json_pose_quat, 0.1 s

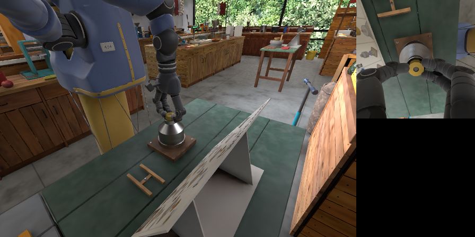R 627 -149 139, -1 0 -100, -96 28 1, 25, tips 0 -25 158, 15 22 159, -15 24 160. Base. Camera 977 -546 452, -53 67 -52, 80 60 -3
{"arm": {"position": [0.627, -0.149, 0.139], "rotation": [0.006, 0.600, -0.800, -0.003], "gripper": 0.025, "thumb": [0.000, -0.025, 0.158], "index": [0.015, 0.022, 0.159], "middle": [-0.015, 0.024, 0.160]}, "base": [0.000, 0.000, 0.000]}

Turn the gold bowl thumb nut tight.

{"arm": {"position": [0.627, -0.145, 0.139], "rotation": [0.003, 0.423, -0.906, -0.002], "gripper": 0.010, "thumb": [0.000, -0.013, 0.152], "index": [0.015, 0.013, 0.155], "middle": [-0.015, 0.013, 0.155]}, "base": [0.000, 0.000, 0.001]}
